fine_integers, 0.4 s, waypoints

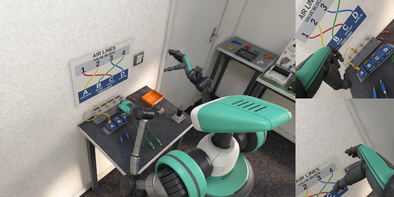R 511 -144 452, 81 55 -20, 57 -70 43, 96, tips 15 -12 123, 21 106 124, 4 106 125, -13 107 122, -28 104 102. L 516 116 191, 35 13 -93, -94 8 -34, 22, tips 16 -21 106, 17 -73 107, 6 -43 74, -10 -40 66, -22 -39 59. Base. Camera -148 600 1076, 53 -51 -68, -61 -78 11
51094,-14447,45180,-20438,-11847,-19336,9600,1493,-1201,12307,2112,10563,12425,394,10631,12533,-1255,10666,12163,-2814,10435,10223,51589,11645,19104,-19078,20262,-2007,2184,1621,-2108,10631,1667,-7256,10745,639,-4329,7381,-958,-4008,6572,-2165,-3932,5918,0,0,0

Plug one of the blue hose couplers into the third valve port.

51099,-14440,45150,-20445,-11847,-19338,9600,1492,-1200,12307,2112,10562,12425,393,10631,12533,-1256,10666,12164,-2814,10435,10224,50287,12406,14174,-25104,16109,-3511,2219,1666,-2138,10567,1608,-7298,10729,641,-4366,7314,-961,-4096,6484,-2141,-3932,5890,3,0,0
